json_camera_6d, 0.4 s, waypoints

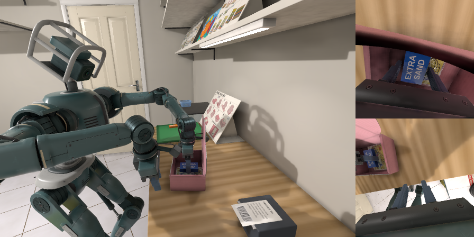R -65 199 568, 16 82 55, 7 55 -83, 35. L 51 224 843, 4 95 31, -7 31 -95, 66. Base. Camera 500, -5 -95 -30
{"right": {"position": [-0.065, 0.199, 0.568], "rotation": [0.985, -0.171, -0.033, 0.067, 0.547, -0.834], "gripper": 0.035}, "left": {"position": [0.051, 0.224, 0.843], "rotation": [0.996, -0.019, -0.084, -0.074, 0.311, -0.948], "gripper": 0.066}, "base": [0.000, 0.000, 0.000]}

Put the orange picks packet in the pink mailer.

{"right": {"position": [-0.065, 0.199, 0.568], "rotation": [0.985, -0.171, -0.033, 0.067, 0.547, -0.834], "gripper": 0.035}, "left": {"position": [0.048, 0.197, 0.837], "rotation": [0.996, -0.019, -0.083, -0.073, 0.311, -0.948], "gripper": 0.066}, "base": [0.000, 0.000, 0.000]}
